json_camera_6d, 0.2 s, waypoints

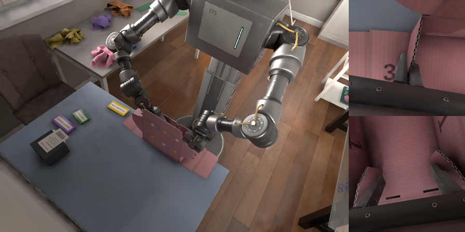R -90 78 1173, 32 77 55, -56 62 -54, 89. L 62 198 1116, -38 77 51, -72 -59 35, 2. Base. Camera 1016, 10 -60 -79
{"right": {"position": [-0.090, 0.078, 1.173], "rotation": [0.761, 0.137, -0.634, -0.563, 0.625, -0.541], "gripper": 0.089}, "left": {"position": [0.062, 0.198, 1.116], "rotation": [-0.575, 0.236, -0.784, -0.723, -0.595, 0.351], "gripper": 0.002}, "base": [0.000, 0.000, 0.000]}

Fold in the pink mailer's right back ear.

{"right": {"position": [-0.105, 0.070, 1.177], "rotation": [0.761, 0.137, -0.635, -0.563, 0.625, -0.540], "gripper": 0.081}, "left": {"position": [0.061, 0.202, 1.122], "rotation": [-0.580, 0.242, -0.778, -0.724, -0.590, 0.357], "gripper": 0.001}, "base": [0.000, 0.000, 0.000]}
